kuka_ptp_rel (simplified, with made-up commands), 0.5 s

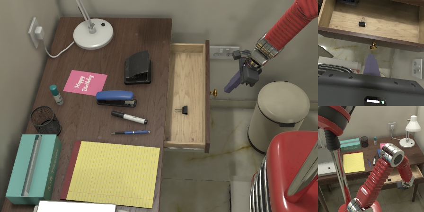R joints -28 34 125 67 24 -126, 403 316 64, -1 41 -91, 100 2 -1, 0. Camera -469 471 1245, 55 8 -83, 7 -100 -5

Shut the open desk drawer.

PTP_REL {A1 0.16, A2 2.92, A3 -0.45, A4 6.64, A5 -0.46, A6 -6.80}
GRIP(0.3)
